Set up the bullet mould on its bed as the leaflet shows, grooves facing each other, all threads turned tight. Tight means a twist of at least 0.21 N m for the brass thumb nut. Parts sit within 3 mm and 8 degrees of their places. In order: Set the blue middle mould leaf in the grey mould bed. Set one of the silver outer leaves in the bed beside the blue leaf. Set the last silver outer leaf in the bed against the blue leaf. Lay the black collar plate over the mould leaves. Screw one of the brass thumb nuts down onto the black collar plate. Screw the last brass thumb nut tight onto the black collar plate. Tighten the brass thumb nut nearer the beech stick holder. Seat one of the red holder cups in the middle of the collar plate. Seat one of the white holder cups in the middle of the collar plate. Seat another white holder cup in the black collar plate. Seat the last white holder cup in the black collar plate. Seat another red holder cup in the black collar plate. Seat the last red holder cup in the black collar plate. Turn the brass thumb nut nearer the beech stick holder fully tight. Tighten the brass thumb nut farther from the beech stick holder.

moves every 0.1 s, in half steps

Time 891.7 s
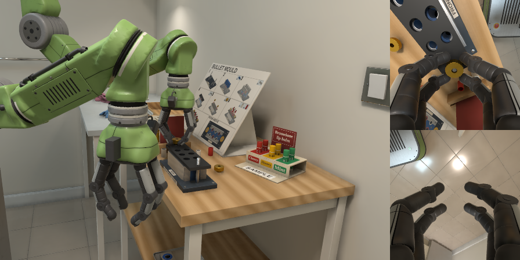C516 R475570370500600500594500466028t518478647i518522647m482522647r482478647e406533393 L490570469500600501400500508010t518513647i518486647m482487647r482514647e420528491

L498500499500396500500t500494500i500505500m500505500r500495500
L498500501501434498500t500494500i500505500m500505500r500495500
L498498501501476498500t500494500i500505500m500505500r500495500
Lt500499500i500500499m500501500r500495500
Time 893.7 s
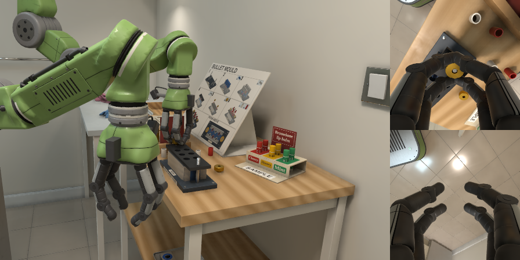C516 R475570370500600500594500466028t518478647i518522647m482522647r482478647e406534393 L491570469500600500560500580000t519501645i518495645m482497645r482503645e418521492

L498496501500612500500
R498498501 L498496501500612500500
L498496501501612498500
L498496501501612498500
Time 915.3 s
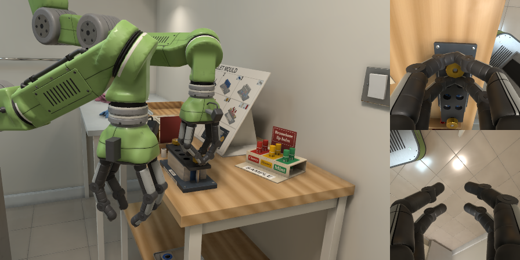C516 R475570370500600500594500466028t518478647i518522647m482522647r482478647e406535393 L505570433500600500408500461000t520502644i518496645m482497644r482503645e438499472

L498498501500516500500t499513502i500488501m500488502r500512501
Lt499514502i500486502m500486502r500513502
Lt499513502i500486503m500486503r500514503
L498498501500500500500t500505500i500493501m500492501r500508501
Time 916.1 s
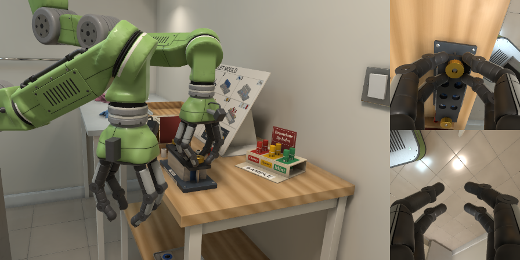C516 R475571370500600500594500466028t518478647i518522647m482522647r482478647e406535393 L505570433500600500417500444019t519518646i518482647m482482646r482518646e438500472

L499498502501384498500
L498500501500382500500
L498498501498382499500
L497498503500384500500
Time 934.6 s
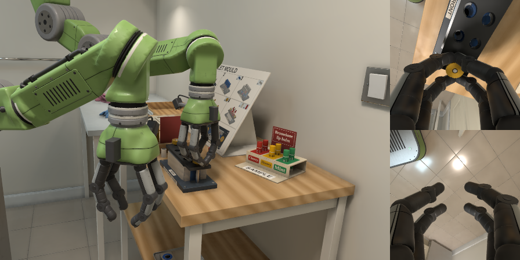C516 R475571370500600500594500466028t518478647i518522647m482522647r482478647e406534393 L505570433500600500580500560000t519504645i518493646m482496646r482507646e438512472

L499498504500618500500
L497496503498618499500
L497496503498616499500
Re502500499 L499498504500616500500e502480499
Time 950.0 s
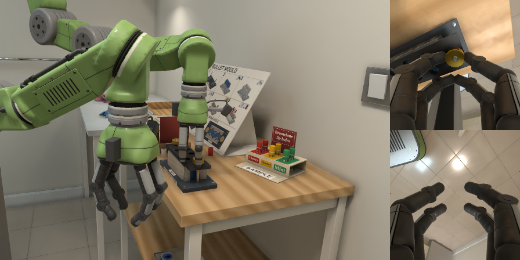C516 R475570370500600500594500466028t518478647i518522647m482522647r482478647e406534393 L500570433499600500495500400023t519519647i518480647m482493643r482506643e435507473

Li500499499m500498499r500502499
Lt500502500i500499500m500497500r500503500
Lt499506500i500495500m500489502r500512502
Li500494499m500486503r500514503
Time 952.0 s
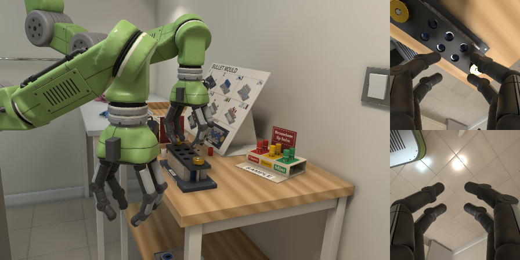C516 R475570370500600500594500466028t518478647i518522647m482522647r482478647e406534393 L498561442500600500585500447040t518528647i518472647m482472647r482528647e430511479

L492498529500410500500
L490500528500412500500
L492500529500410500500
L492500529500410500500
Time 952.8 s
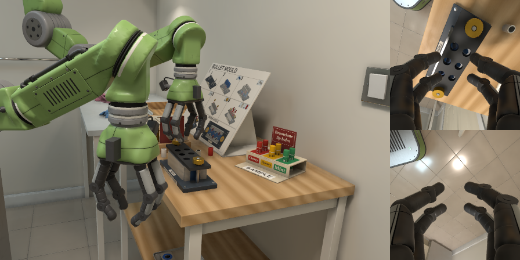C516 R475570370500600500594500466028t518478647i518522647m482522647r482478647e406534393 L495562455501600500563500578040t518528647i518472647m482472647r482528647e426518484

L490502528500410500500
L493500527500412500500
L493500527500412500500
L492502529499410502500
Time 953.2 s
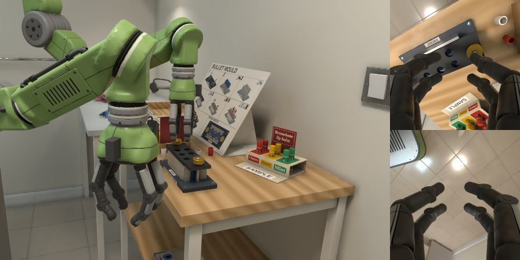C516 R475570370500600500594500466028t518478647i518522647m482522647r482478647e406534393 L494562461501600500501500600040t518528647i518472647m482472647r482528647e425522487

L492502529499410502500
L493502527500410500500
L493502527500410500500
L490504528500410500500
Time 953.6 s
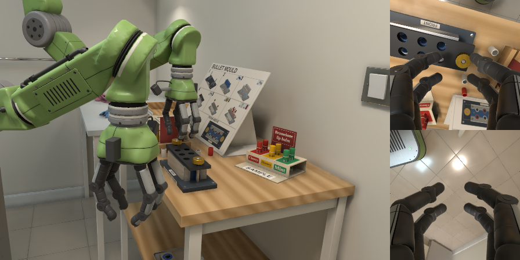C516 R475570370500600500594500466028t518478647i518522647m482522647r482478647e406534393 L493563467501600500438501578040t518528647i518472647m482472647r482528647e423525489

L492506529500412500500e491506510
L493508527500416500500e493504511
L494510523500426500500
L493512519500438500500
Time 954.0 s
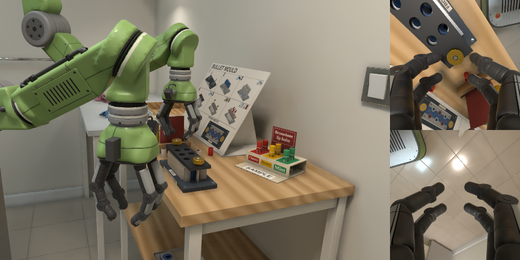C516 R475570370500600500594500466028t518478647i518522647m482522647r482478647e406534393 L492566472500600500405500530040t518528647i518472647m482472647r482528647e421527492

L494514513500454500500
L495518509500472500500
L497516503500486500500
L498510501
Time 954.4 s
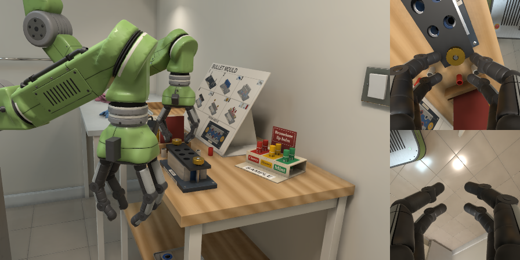C516 R475570370500600500594500466028t518478647i518522647m482522647r482478647e406534393 L491569473500600500401500511040t518528647i518472647m482472647r482528647e420530493

L498502501
hold
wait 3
L498500499
L498502499
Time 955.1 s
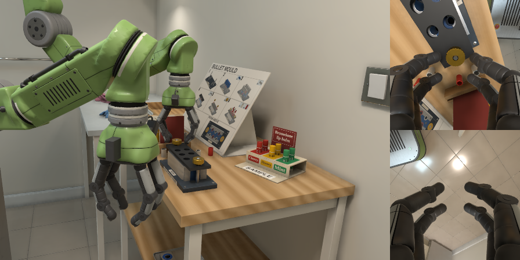C516 R475570370500600500594500466028t518478647i518522647m482522647r482478647e406534393 L491569474500600500401500512040t518528647i518472647m482472647r482528647e420530493

hold
hold
Lt500498500i500502500m500502500r500498500
L498500501t500495500i500505500m500505500r500495500
hold
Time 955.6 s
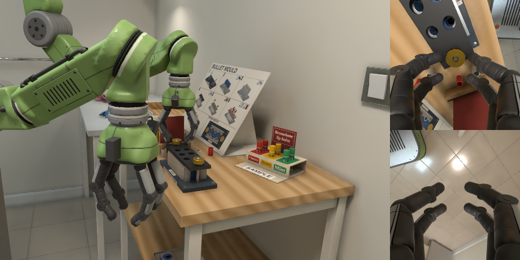C516 R475570370500600500594500466028t518478647i518522647m482522647r482478647e406534393 L491570473500600500401500512035t518525647i518474647m482475647r482525647e420530493

L498500499t500495500i500505500m500505500r500495500
Lt500495500i500505500m500505500r500495500
Lt500495500i500505500m500505500r500495500
Lt500499500i500505500m500505500r500495500
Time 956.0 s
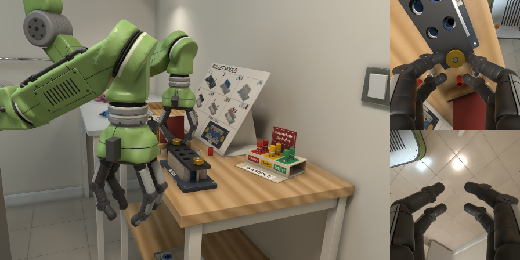C516 R475570370500600500594500466028t518478647i518522647m482522647r482478647e406534393 L491570473500600500401500512026t518521647i518479647m482480647r482520647e420530493

Lt500501500i500502500m500505500r500495500
L499500502i500500499m500505500r500495500
Lm500505500r500495500
Lm500505500r500495500
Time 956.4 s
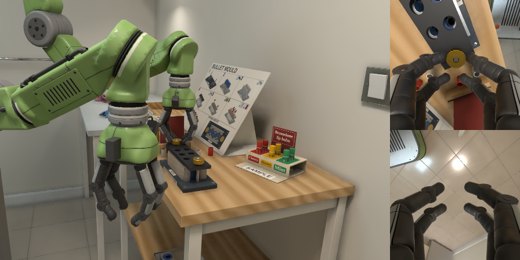C516 R475570370500600500594500466028t518478647i518522647m482522647r482478647e406534393 L491570473500600500401500512027t518522647i518480646m482485647r482515647e420530493

L498498501m500505500r500495500
Li500499501m500505500r500495500
Lm500505500r500495500
Lm500505500r500495500
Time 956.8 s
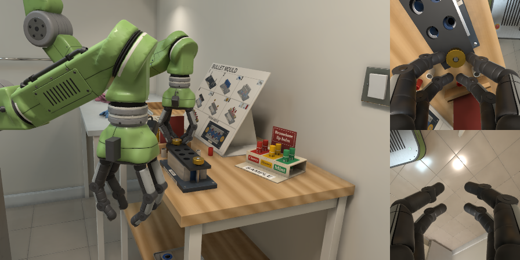C516 R475570370500600500594500466028t518478647i518522647m482522647r482478647e406534393 L491570473500600500401500512028t518522647i518478647m482491647r482509647e420530493

Lm500505500r500495500
Lt500493498i500510497m500508496r500492496
Lt500481493i500525490m500522487r500478487
Lt500472487i500537480m500534476r500466476
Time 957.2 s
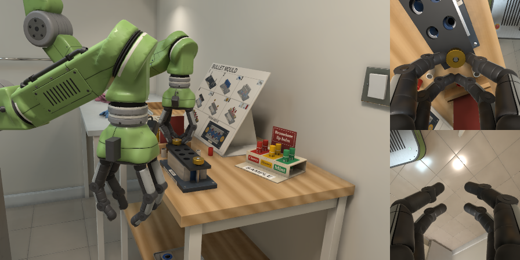C516 R475570370500600500594500466028t518478647i518522647m482522647r482478647e406534393 L491570473500600500401500512022t518520646i518481646m482495646r482505646e420530493

Lt500471486i500538479m500535475r500465475
Lm500535475
L499498502500508500500
L504498499500542500500
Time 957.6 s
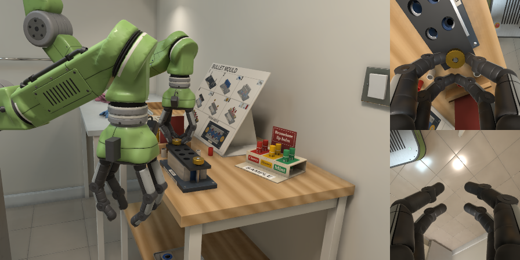C516 R475570370500600500594500466028t518478647i518522647m482522647r482478647e406534393 L491570473500600500401500514021t518519646i518482646m482495645r482505645e420530493

L511498497500580500500
L512496493500598500500
L510496492500602500500
L509498490498602499500
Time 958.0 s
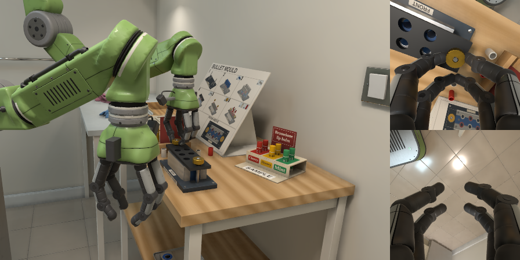C516 R475570370500600500594500466028t518478647i518522647m482522647r482478647e406534393 L494570472500600500438500579020t519518646i518482646m482495645r482505645e422528492

L508496488498604499500
L504496486501604498500
L502496486501598498500
L499496487500580500500
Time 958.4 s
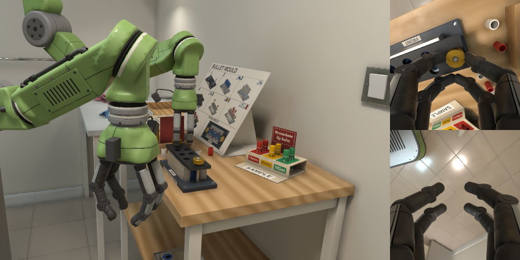C516 R475570370500600500594500466028t518478647i518522647m482522647r482478647e406534393 L495570469500600500507500600020t519518646i518482646m482495645r482505645e423526491

L498498491500562500500
L496496493500554500500
L495496495500548500500
L497498497500530500500
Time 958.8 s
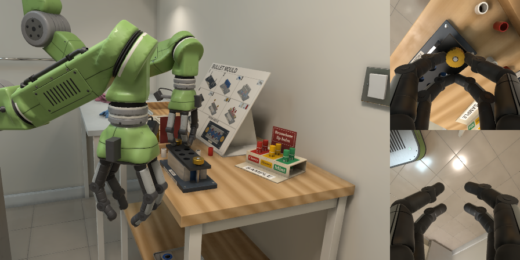C516 R475570370500600500594500466028t518478647i518522647m482522647r482478647e406534393 L495570467500600500543500590020t519518646i518482646m482495645r482505645e423525490

hold
hold
L498496499500518500500
L497496497500532500500
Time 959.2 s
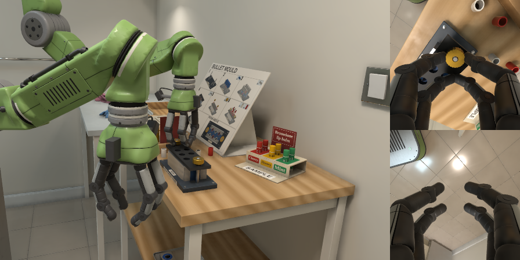C516 R475570370500600500594500466028t518478647i518522647m482522647r482478647e406534393 L495570466500600500553500585020t519518646i518482646m482495645r482505645e423524490

L497496497500524500500
hold
hold
L494496498500536500500
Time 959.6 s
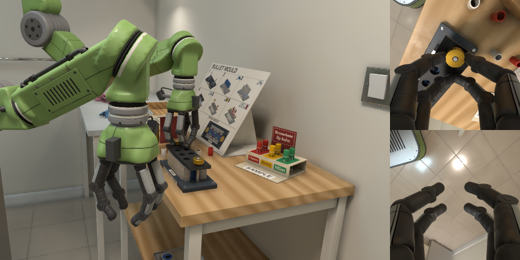C516 R475570370500600500594500466028t518478647i518522647m482522647r482478647e406534393 L494570466500600500561500579020t519518646i518482646m482495645r482505645e422524490

L489496493500574500500
L488496492500588500500t500474487i501538478
L487496494500582500500
L490496499500550500500
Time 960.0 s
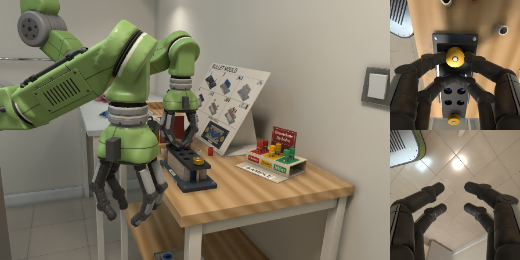C516 R475570370500600500594500466028t518478647i518522647m482522647r482478647e406534393 L492570464500600500595500532020t519518646i518482646m482495645r482505645e420523490

L496496501
L498496501502504501500
hold
Lt499474487i501538478
Li501538478
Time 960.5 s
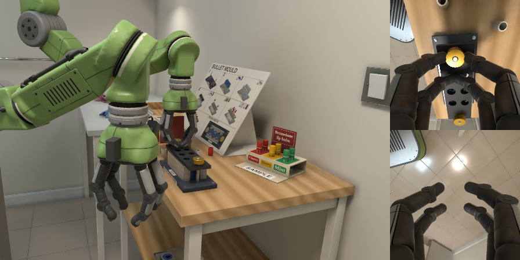C516 R475571370500600500594500466028t518478647i518522647m482522647r482478647e406534393 L492570464500600500596500529020t519518646i518482646m482495645r482505645e420523490

Li502538478
Li502538478
L499494502i502538478
Li502538478
Li502538478
Li502538478
Li502538478
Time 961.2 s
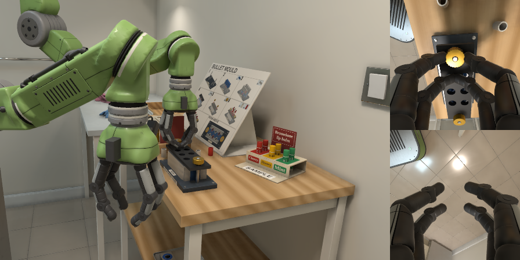C516 R475570370500600500594500466028t518478647i518522647m482522647r482478647e406534393 L492570464500600500596500529020t519518646i518482646m482495645r482505645e420523490

L498494501501510498500i502538478
L494494500501526498500i502538478
L493494502500530500500i502538478
Li502538478
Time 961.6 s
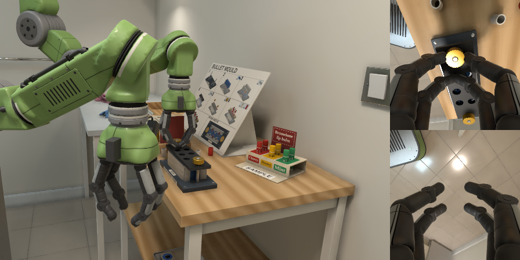C516 R475571370500600500594500466028t518478647i518522647m482522647r482478647e406534393 L491570464500600500599500514020t519518646i518482646m482495645r482505645e419523490

Li502538478
Li502538478
Li502538478
L498494501500510500500i503538478
L494494500502528501500i503538478
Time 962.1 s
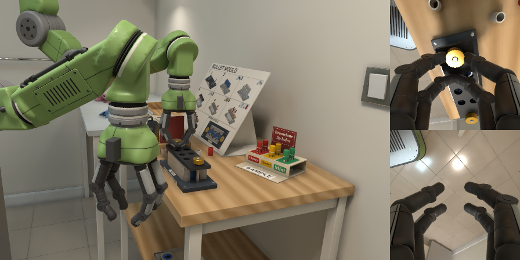C516 R475571370500600500594500466028t518478647i518522647m482522647r482478647e406534393 L491570464500600499600500509020t519518646i518482646m482495645r482505645e419522490

L494494500502530499500i503538478
L496494501501516498500i503538478
L498494501i503538478
L499494502500502500500i503538478
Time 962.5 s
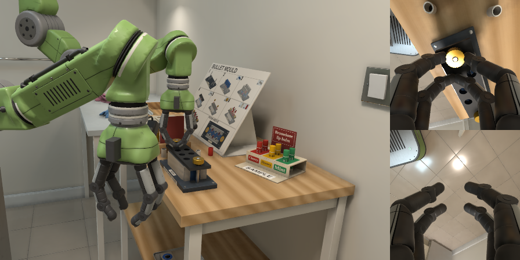C516 R475570370500600500594500466028t518478647i518522647m482522647r482478647e406534393 L491570464500600500600500498020t519518646i518482646m482495645r482505645e419522490

Li503538478
Li503538478
L495494503502520499500i503538478
L491494504502556499500i503538478
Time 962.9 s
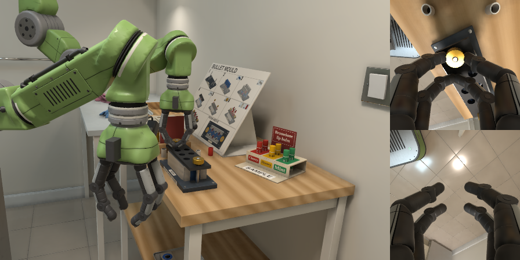C516 R475571370500600500594500466028t518478647i518522647m482522647r482478647e406534393 L490570464500600500599500487020t519518646i518482646m482495645r482505645e418522490

L486494505500580500500i503538478
L486494506500588500500i503538478
L490494508501570498500i503538478
L495496505502536499500t498475487i503537478
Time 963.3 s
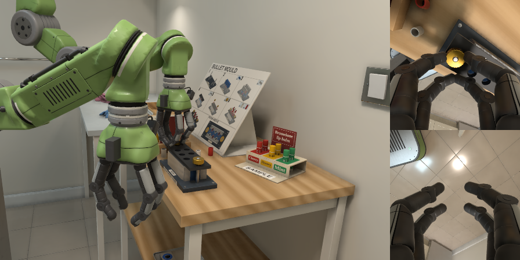C516 R475570370500600500594500466028t518478647i518522647m482522647r482478647e406534393 L488570466501600500579499439020t520518646i518482646m482495645r482505645e416521491

Li504538478
Li504538478
Li504537478
L491496495500510500500i504537479
